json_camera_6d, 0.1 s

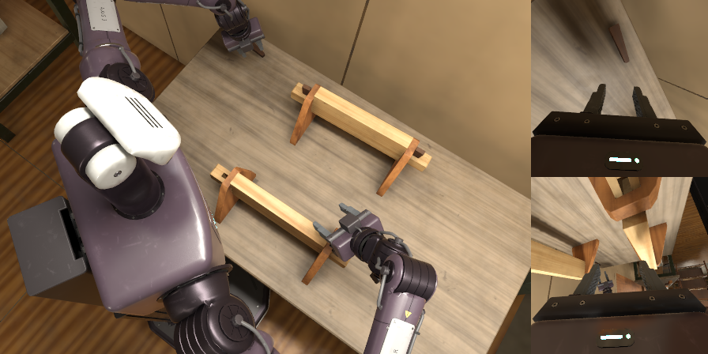R 151 94 1008, -41 -31 86, -82 54 -19, 66. L -41 -386 1324, 23 15 96, 93 -33 -17, 45. Base. Camera 2017, 0 -33 -94
{"right": {"position": [0.151, 0.094, 1.008], "rotation": [0.408, 0.781, 0.474, -0.817, 0.544, -0.193], "gripper": 0.066}, "left": {"position": [-0.041, -0.386, 1.324], "rotation": [-0.288, -0.933, 0.215, 0.929, -0.326, -0.175], "gripper": 0.045}, "base": [0.000, 0.000, 0.000]}

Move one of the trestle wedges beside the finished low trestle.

{"right": {"position": [0.151, 0.094, 1.008], "rotation": [0.407, 0.781, 0.474, -0.817, 0.543, -0.194], "gripper": 0.066}, "left": {"position": [-0.045, -0.403, 1.346], "rotation": [-0.382, -0.918, 0.110, 0.918, -0.390, -0.069], "gripper": 0.045}, "base": [0.000, 0.000, 0.000]}
